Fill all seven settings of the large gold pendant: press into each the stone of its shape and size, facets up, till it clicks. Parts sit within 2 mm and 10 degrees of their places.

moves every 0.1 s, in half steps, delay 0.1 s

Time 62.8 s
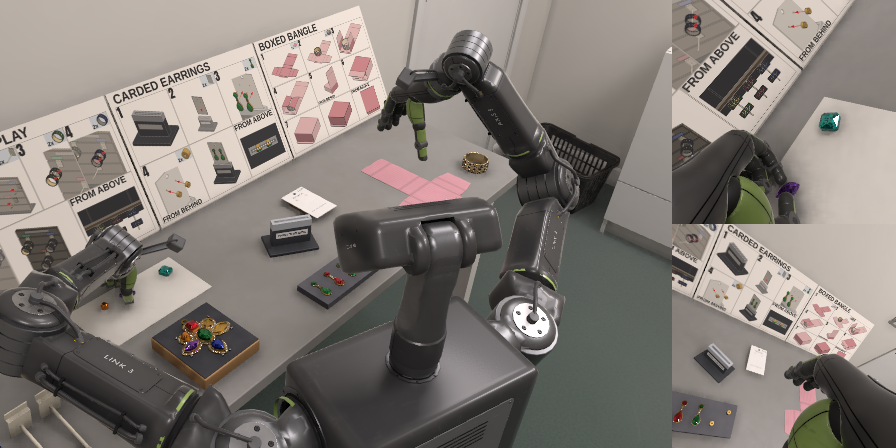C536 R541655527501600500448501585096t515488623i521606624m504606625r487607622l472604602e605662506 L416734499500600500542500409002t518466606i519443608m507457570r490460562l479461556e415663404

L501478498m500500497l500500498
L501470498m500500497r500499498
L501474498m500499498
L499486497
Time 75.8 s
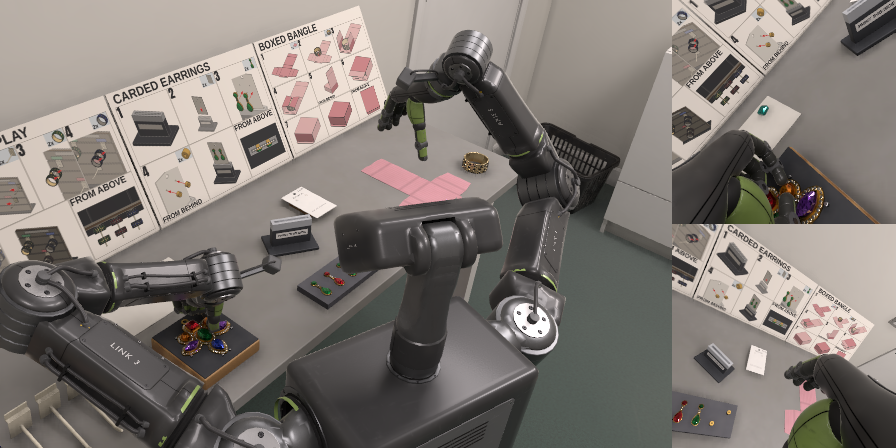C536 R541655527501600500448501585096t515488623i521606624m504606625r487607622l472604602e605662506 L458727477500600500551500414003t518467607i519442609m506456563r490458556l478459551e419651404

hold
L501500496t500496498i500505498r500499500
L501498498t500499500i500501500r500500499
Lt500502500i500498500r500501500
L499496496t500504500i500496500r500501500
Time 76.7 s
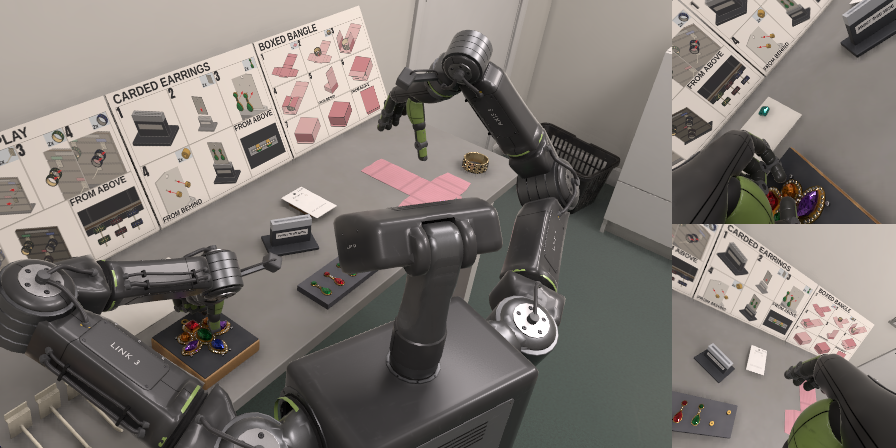C536 R541655527501600500448501585096t515488623i521606624m504606625r487607622l472604602e605662506 L458725477500600500550500414009t518471607i518439609m506456563r490459556l478459551e419650403

L505506485i499500499m500500506r500501504l501502505
L503514492t500499499m500500506r500500503l500501504
L501510498m500501505r500499504l500500502
Ll500500502
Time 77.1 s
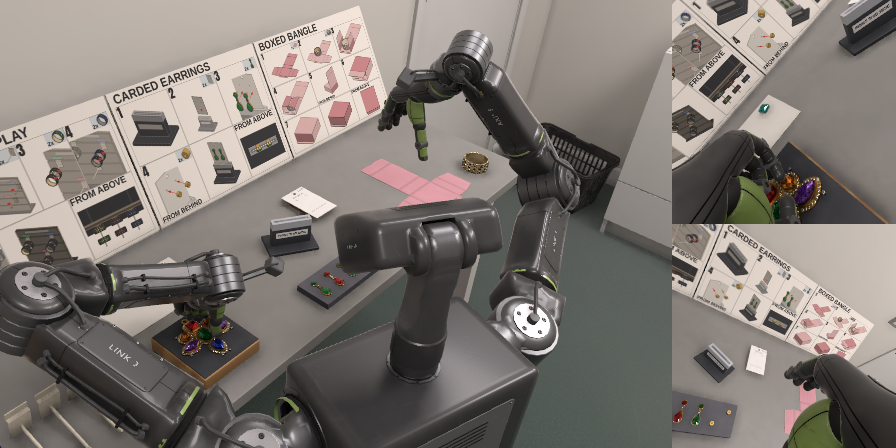C536 R541655527501600500448501585096t515488623i521606624m504606625r487607622l472604602e605662506 L459725474500600500551500414007t518469607i518438606m506456571r490460562l478461556e419651403

Li500499502m500500502
Lr500500502l501501502
Lt499507500i498492502l501500502
L501494496t499510499i498484502
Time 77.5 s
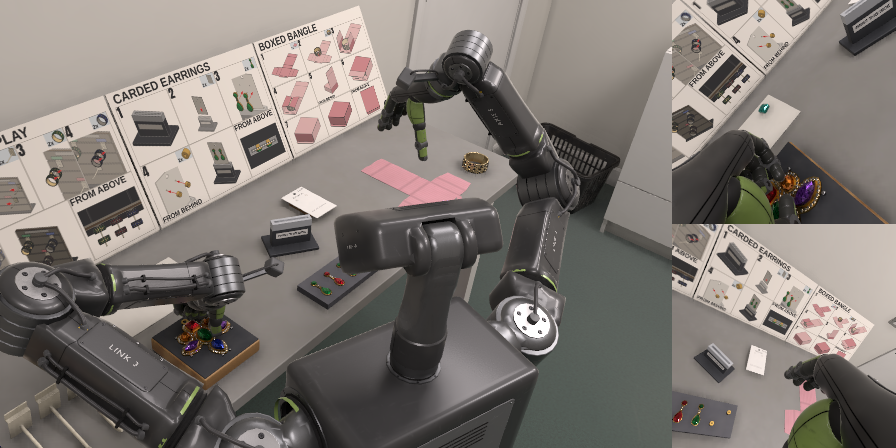C536 R541655527501600500448501585096t515488623i521606624m504606625r487607622l472604602e605662506 L459725474500600500551500414006t518469606i518438606m506457574r490459565l479461558e418651403

L499482496t499510500i497482502
L496474494t499507501
L492468491i500499500e501482479
L489448484i501504499e499474464
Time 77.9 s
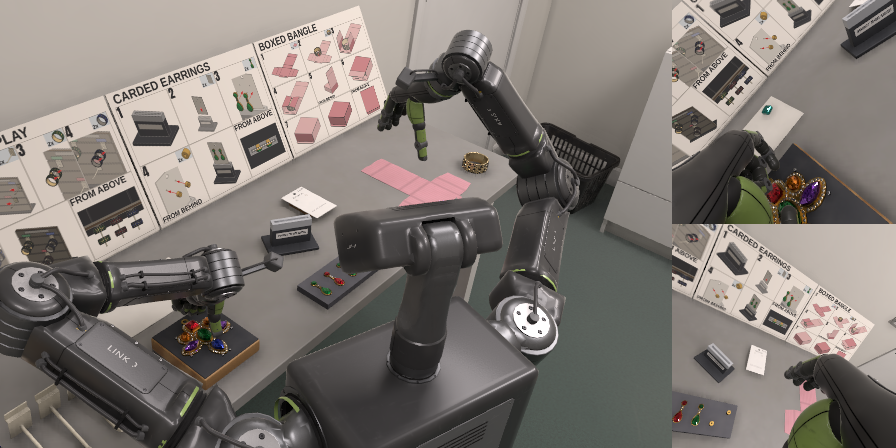C536 R541655527501600500448501585096t515488623i521606624m504606625r487607622l472604602e605662506 L458722474500600500551500414026t516480606i516421608m506457574r490460566l479461559e418650401

L481428475e497474446
L474418464e492478430
L465420455i500501500e490488421
L455450445e484508415
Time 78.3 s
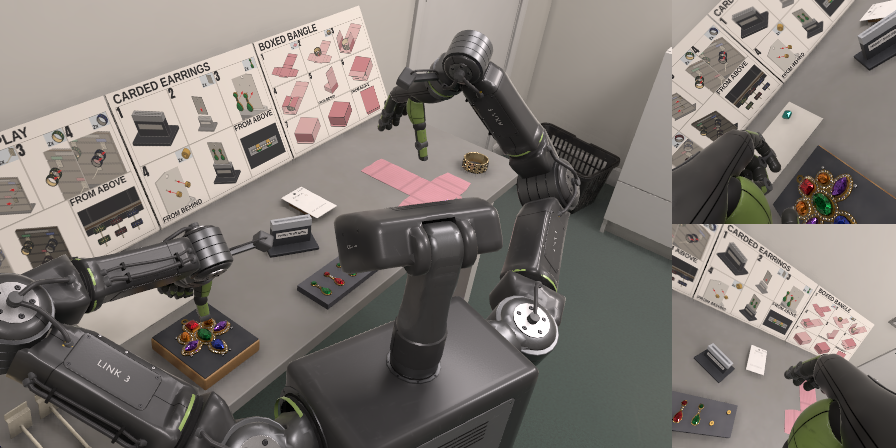C536 R541655527501600500448501585096t515488623i521606624m504606625r487607622l472604602e605662506 L452704466500600500551500414025t516481607i517425607m506457574r490460566l479461559e417644385

L452484442500500500500e481528418
L461498453e485530436
L476498471e492520461
L492498487e496508482
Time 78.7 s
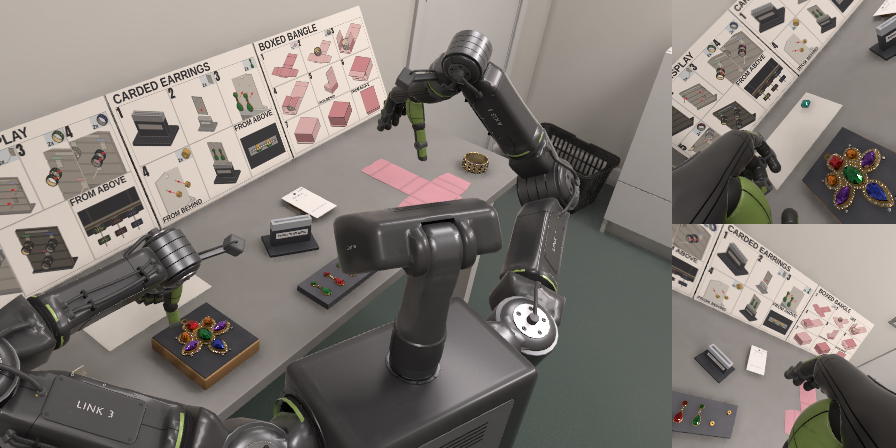C536 R541655527501600500448501585096t515488623i521606624m504606625r487607622l472604602e605662506 L444702457501600500551500414025t516481607i517426608m506457574r490460566l479461559e414649372

L499498496
hold
hold
hold
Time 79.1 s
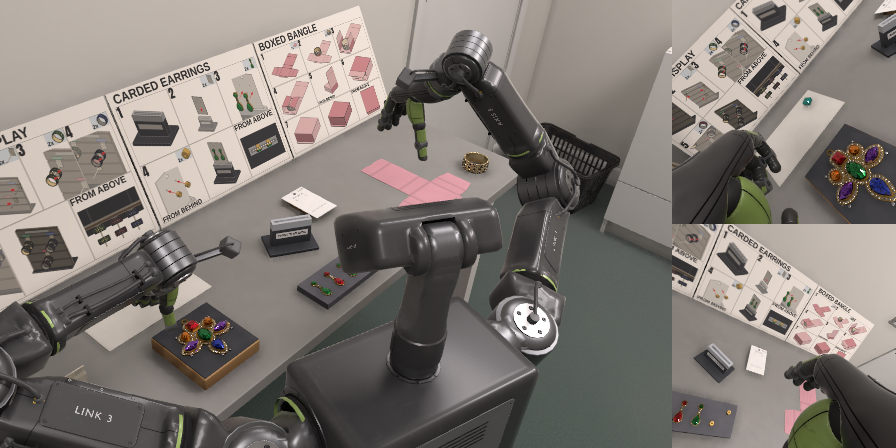C536 R541655527501600500448501585096t515488623i521606624m504606625r487607622l472604602e605662506 L444702456500600500551500414025t516481607i517426608m506457574r490460566l479461559e414650370

hold
hold
hold
hold
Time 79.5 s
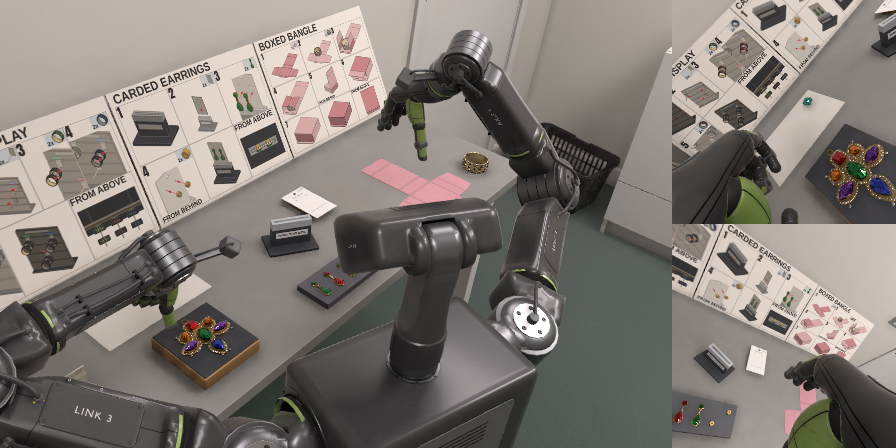C536 R541655527501600500448501585096t515488623i521606624m504606625r487607622l472604602e605662506 L444702456500600500551500414025t516481607i517426608m506457574r490460566l479461559e414650370

hold
hold
hold
hold
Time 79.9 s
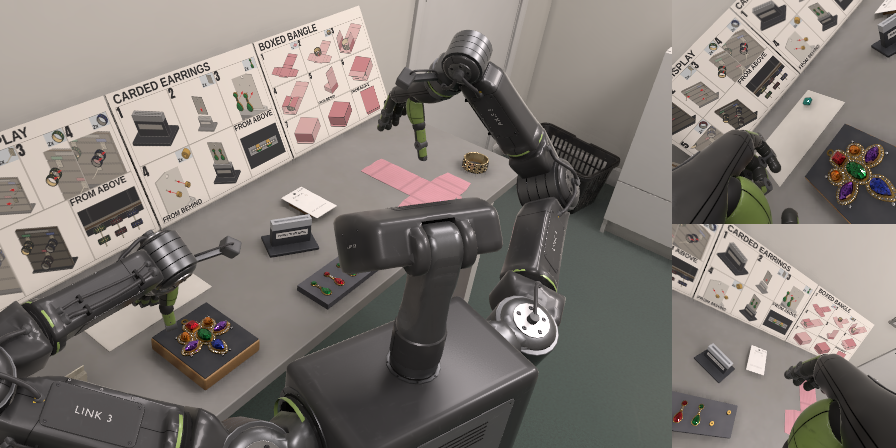C536 R541655527501600500448501585096t515488623i521606624m504606625r487607622l472604602e605662506 L444702456500600500551500414025t516481607i517426608m506457574r490460566l479461559e414650370

done
